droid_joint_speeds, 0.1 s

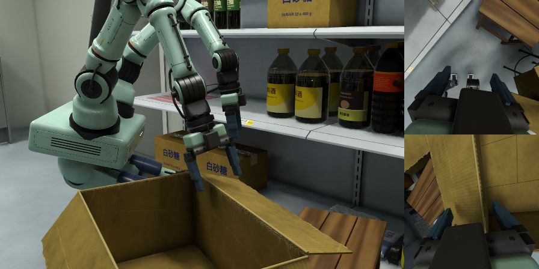R joints -1 14 -41 119 33 11 -7, 279 -446 592, 29 -15 -95, -87 -46 -19, 94. L joints -40 39 -2 99 -39 42 54, 337 -87 621, 14 -3 -99, -16 -99 1, 94. Torso joints 85. Camera 280 -1412 949, -4 97 -25, 100 3 -2

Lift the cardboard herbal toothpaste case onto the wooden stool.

[0.17, -0.23, -0.22, 0.04, -0.24, 0.23, -0.20, 0.00, -0.56, 0.13, -0.19, 0.15, -0.60, -0.33, 0.56, 0.00, 0.000]
